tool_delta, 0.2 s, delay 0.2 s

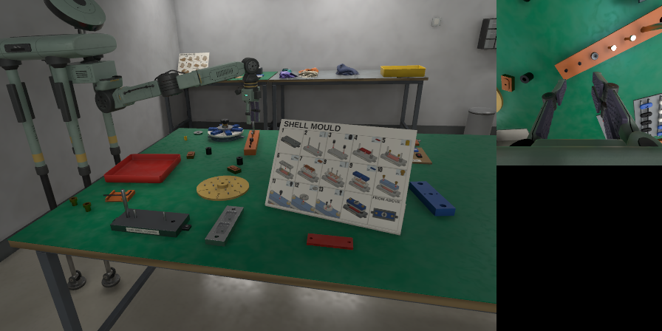R -1 390 1528, 0 100 0, 55 0 84, 44. Base. Camera 552, -2 38 92, 100 5 0

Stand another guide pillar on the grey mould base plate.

R500499500500500500500 B509484589
